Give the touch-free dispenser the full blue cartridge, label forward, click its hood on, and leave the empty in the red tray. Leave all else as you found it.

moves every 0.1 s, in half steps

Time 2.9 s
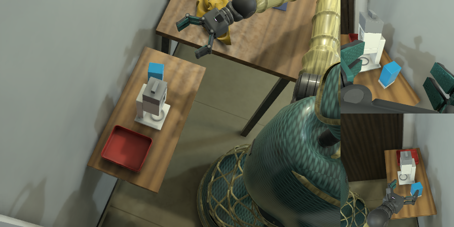C567 R527748422417526451448494585112e677762506

R499500498
R495492494
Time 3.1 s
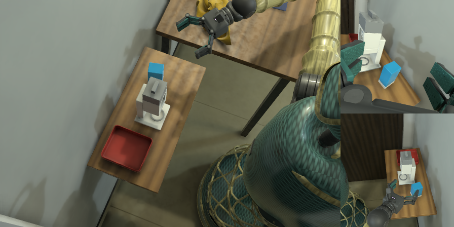C567 R527748422417526451448494585112e677762506

R489480488502502499500
R479468477504510494500
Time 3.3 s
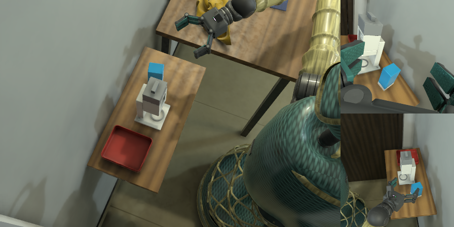C567 R526746421417527452449494586112e676758507

R474458466506518486500e449382506
R470454459508522480500e428372501
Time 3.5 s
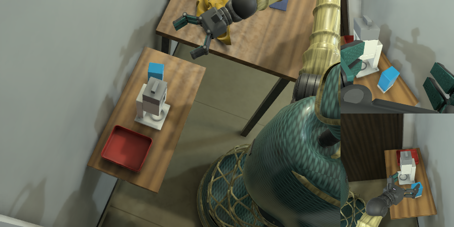C567 R523742418415531457453495588112e671746507

R467456454509530473500e408358495
R468458451510534470500e397352483
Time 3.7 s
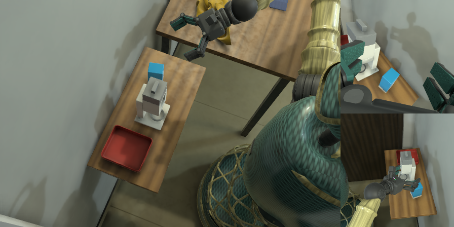C567 R519736412415544471466496594112e661730507

R473460451508534471500e396362472
R475466450505534470500e387374463
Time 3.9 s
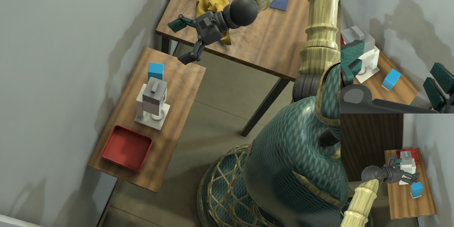C567 R516732407418554483478497597112e650715504

R474472448502536468500e378386455
R473474442501536466500e372396447
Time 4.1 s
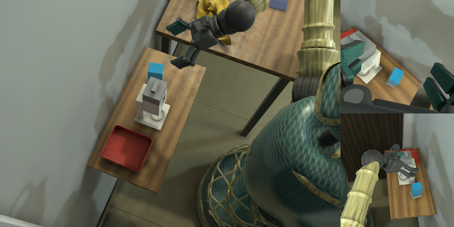C567 R514729402424564494491498600112e637702499

R474476437501536466500e364410439
R475482434498538465500e367414429
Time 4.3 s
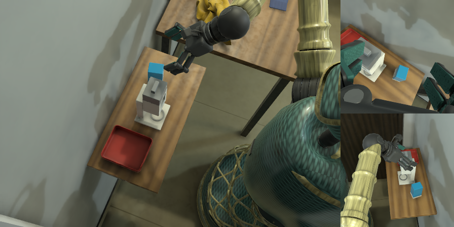C567 R512727397430571502501498600112e622692493

R477490429493538463500e384410413
R481496422491538464500e397412404
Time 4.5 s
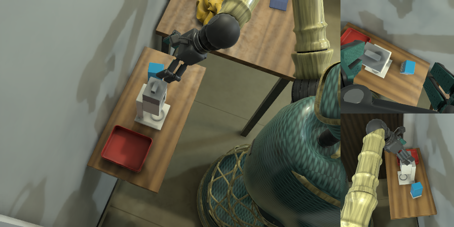C567 R509726389441580510516500599112e610683483

R482508426493534470500
R485524436494524479500
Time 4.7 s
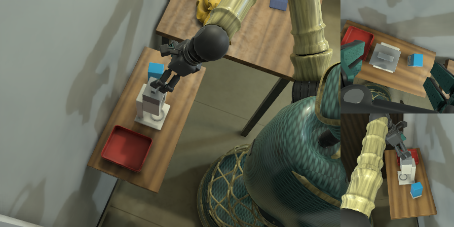C567 R507727379455588515531499595112e600675473

R491528455494514488500
R496524479
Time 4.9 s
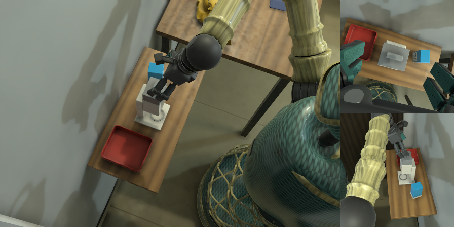C567 R506730375459590516535500594112e594672468

R499516494
R502508499
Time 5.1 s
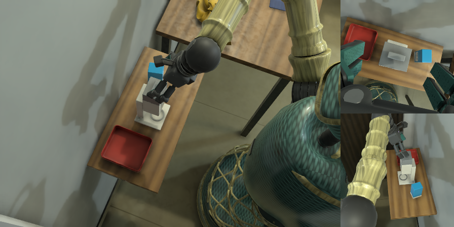C567 R506732375459590515535500594112e593672468

hold
hold
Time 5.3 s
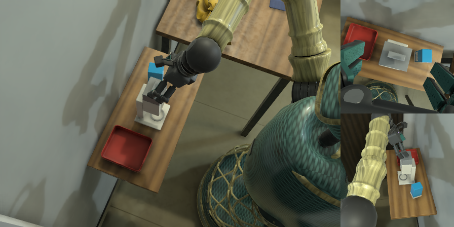C567 R506732375459590515535500594112e593672468

R497502499500500500493
R490516503
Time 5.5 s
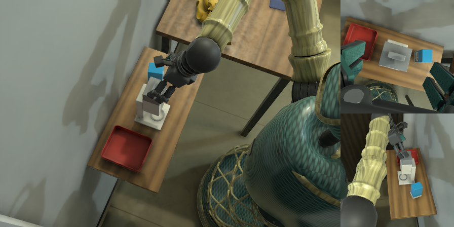C567 R506733375458590515535500594105e593672468

R482534505500500500482
R477554507
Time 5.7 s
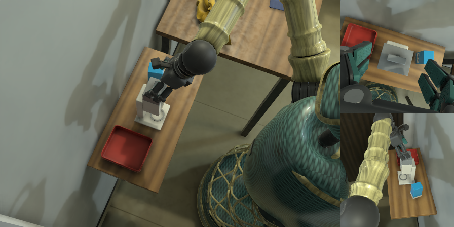C567 R503737376459590515535500594092e591673468

R475566508500500500496e470526507
R484558504e474524506
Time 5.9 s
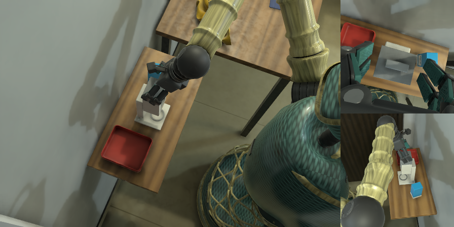C567 R501745377459590515535500594091e588676469

R496542500
R501524497
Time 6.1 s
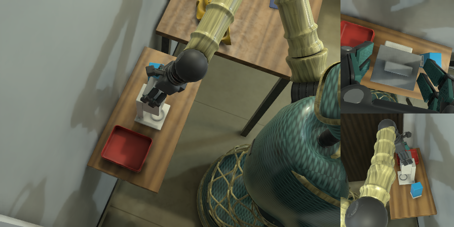C567 R501748377459590515535500594091e586677469

R502514499
hold
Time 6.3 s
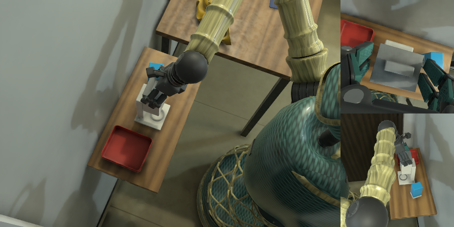C567 R501750377459590515535500594091e586678469

hold
R499500498500500500464
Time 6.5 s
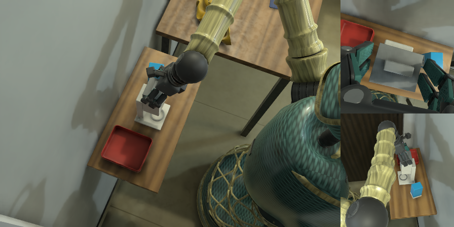C567 R501750377459590515535500594091e586678469

R499500498
hold
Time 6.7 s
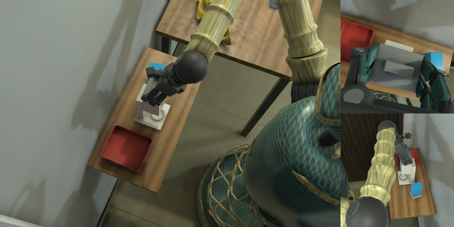C567 R501750377459590515535500594070e586678469

hold
hold
hold
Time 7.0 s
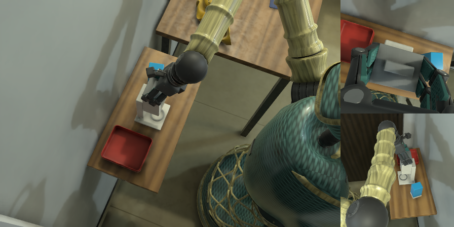C567 R501750377459590515535500594070e586678469

R500486500
R500468500
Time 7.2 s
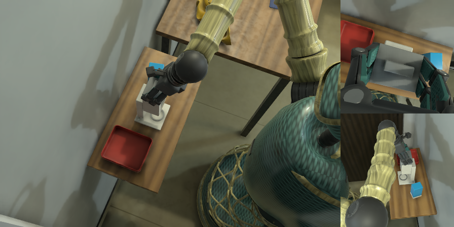C567 R501748377459590515535500594070e586678469

R502448499
R503438501
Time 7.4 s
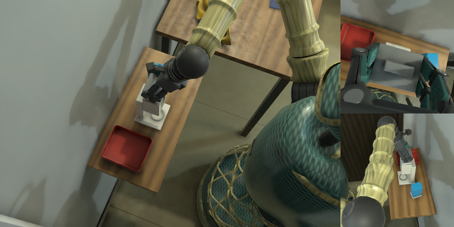C567 R501742377459590515535500594070e588676469

R510440511
R523452524
